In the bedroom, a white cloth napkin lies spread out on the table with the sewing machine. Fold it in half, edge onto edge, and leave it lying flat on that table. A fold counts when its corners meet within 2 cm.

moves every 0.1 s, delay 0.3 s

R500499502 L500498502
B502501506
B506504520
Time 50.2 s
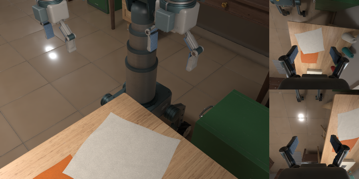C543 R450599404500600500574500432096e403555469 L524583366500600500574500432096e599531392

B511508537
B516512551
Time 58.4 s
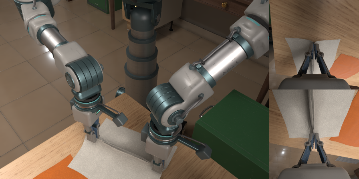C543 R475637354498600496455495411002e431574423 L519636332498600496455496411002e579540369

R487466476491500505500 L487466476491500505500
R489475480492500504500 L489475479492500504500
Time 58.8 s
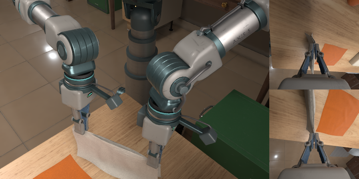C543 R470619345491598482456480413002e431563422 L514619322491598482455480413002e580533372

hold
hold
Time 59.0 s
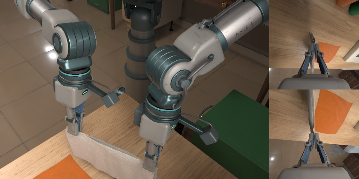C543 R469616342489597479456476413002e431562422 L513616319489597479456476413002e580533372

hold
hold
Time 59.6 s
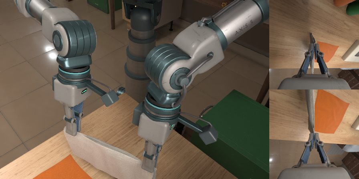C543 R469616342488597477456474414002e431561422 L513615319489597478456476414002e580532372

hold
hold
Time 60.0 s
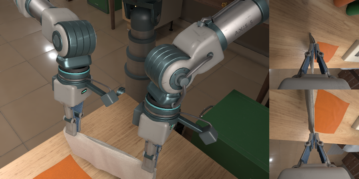C543 R469616342488597477456474414002e431561422 L513616319489597478456475414002e580532372

hold
hold
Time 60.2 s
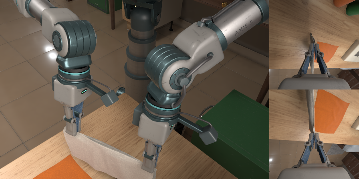C543 R469616342488597477456474414002e431561422 L513616319489597478456475414002e580532372

hold
R505503511498500501500 L505502511497500502500
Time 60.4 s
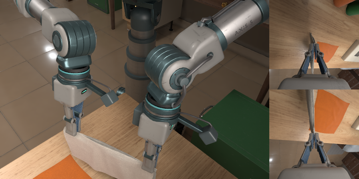C543 R469616342488597477456474414002e431561422 L513616319489597478456475414002e580532372

R510508521495500502500 L511507522494500504500
R514514529493500503500 L515513529492500504500
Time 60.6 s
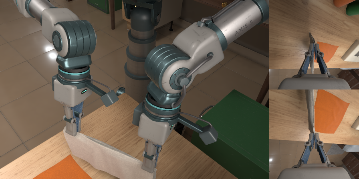C543 R469616342488597477456474414002e431561422 L513616319489597478456475414002e580532372

R516519533492500504500 L516519532492500504500
R516525534491500505500 L517525534492500504500e527515506
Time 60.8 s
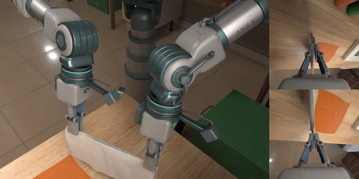C543 R470618344487596475457472414002e429561422 L514617322487596475456472415002e582532373

R516527534491500505500 L518528535491500504500e528524505
R516529534491500505500 L518530535491500505500
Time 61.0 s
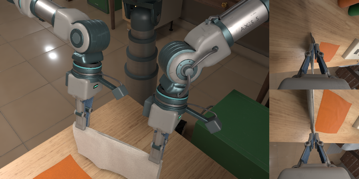C543 R473621351485594469457466416002e425562424 L517621328484594469457465417002e587531375

R516529534491500505500 L517529533491500505500e523529505
R515526531492500504500 L515527530491500504500e516523503
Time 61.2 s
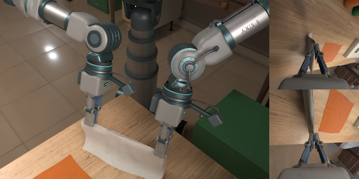C543 R478629359480590461459456420002e422565425 L522628337481590461459456420002e597537378

R512523527493500504500 L513524526492500504500e508517501
R510519521494500503500 L510519521493500503500e504512499
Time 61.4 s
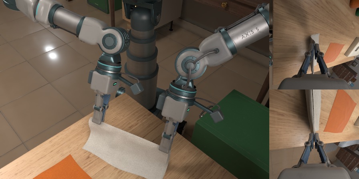C543 R481635367477586454461449423002e423569425 L525635344477586455461449423002e603543379

R507514517496500502500 L507513516495500502500e500509498
R503506509498500501500 L504506509e498504498
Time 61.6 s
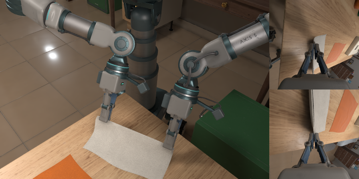C543 R484639371475584451462445426002e424571425 L528639349475583451462445425002e604545379

hold
hold
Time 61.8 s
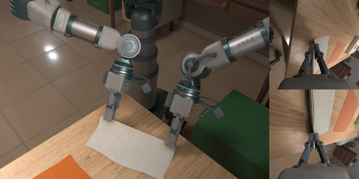C543 R486644376474580447463441428002e427574424 L530644353473580446464440429002e605549379

hold
hold
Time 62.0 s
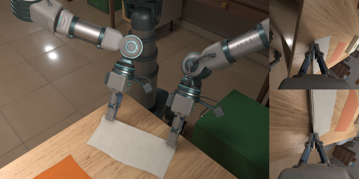C543 R486645376473580446464440429002e427575424 L530645354472580446464440429002e605549379

hold
R499497500499500500516 L499497499499500500516e496497498
R498496498499500500522 L498495498499500500522e496494498
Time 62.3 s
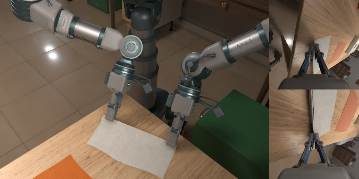C543 R486645376473580447464440428002e427575424 L530645354473580446464440429002e605549379

R498496498 L498495498e495494498
R499495500 L499495500
R502491505 L501491505
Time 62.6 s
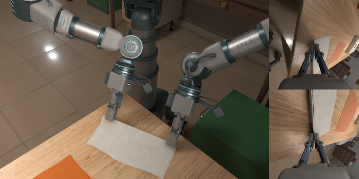C543 R486645376473580446464440429002e427575424 L530645354473580446464439429005e604549379

R504486510501500500506 L504486510501500500506
R505477511506500498500 L505477510506500497500
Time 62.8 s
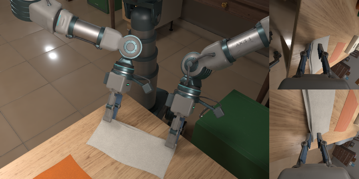C543 R486644376473580446464440429024e427574424 L530644353473579446464439429024e604548379

R504470509511501495540 L504469508512501493540
R500463503514501493540 L500461503515500492540
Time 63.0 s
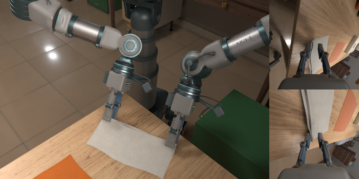C543 R486643376474580446464440429025e427574424 L530642354473579446464439429024e604547379

R497459498515501492540 L497457498515500491540e465430514
R496458495515500492540 L495456493514499492540e465440516
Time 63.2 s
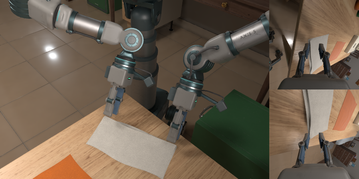C543 R487638378474582449463443427031e426571424 L531638356474582449463442427030e606543381

R495461493514500493522 L493458490513499493522e482467513
R497467493511500494500 L494465492511500494500e499493505
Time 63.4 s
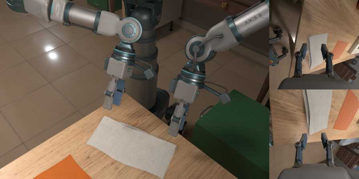C543 R488631379478588458460453421055e424567425 L532631357478588459459453421055e602530384

R498474495509500495500 L496474496510500496500e503503500
R499483497505500497500 L498484498507500497500e500502498
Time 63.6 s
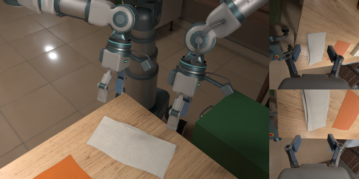C543 R487622378484594469458465417091e421563425 L531622355484594468457465417091e595516388

R499493500502500499500
L499497502
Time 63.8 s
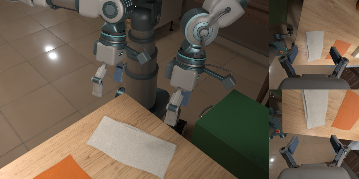C543 R486613376489597479456476413096e421560426 L530613353489597478455476414096e596514390

hold
hold
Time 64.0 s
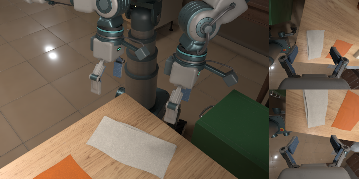C543 R486611375491598482456480413096e421559426 L530611352491598483455481413096e595514389

hold
hold
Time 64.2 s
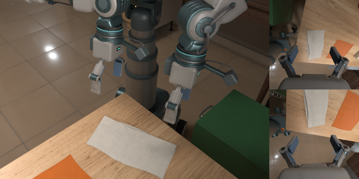C543 R486611375491598482456480413096e421559426 L529611353491598483455481413096e595514389

hold
hold
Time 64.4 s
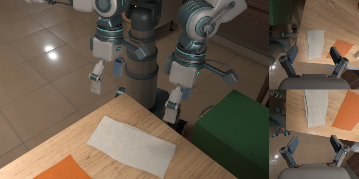C543 R486611375491598482456480413096e421559426 L529611353491598483455481413096e595514389

hold
hold
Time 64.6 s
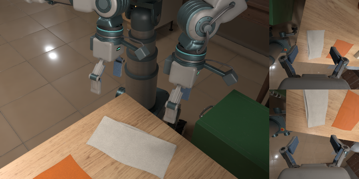C543 R486611375491598482456480413096e421559426 L529611353491598483455481413096e595514389

hold
hold
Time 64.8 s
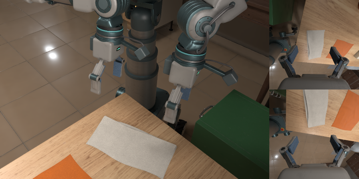C543 R486611375491598482456480413096e421559426 L529611353491598483455481413096e595514389

hold
hold
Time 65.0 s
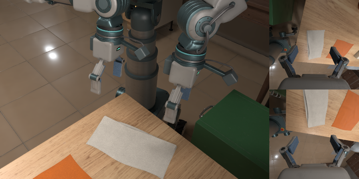C543 R486611375491598482456480413096e421559426 L529611353491598483455481413096e595514389

done
